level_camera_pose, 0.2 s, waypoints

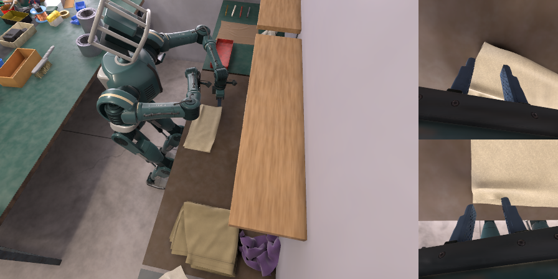R -63 1072 946, 15 99 -5, 4 -5 -100, 42. L 61 1071 937, -1 100 -4, 1 -4 -100, 42. Base. Camera 1929, 0 85 53, 100 0 0
R484768486515599495504495400042 L515768484499600496501496400042 B500500500

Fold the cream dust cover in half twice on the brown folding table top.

R485770489516598493490495401042 L516770484499600496489496401042
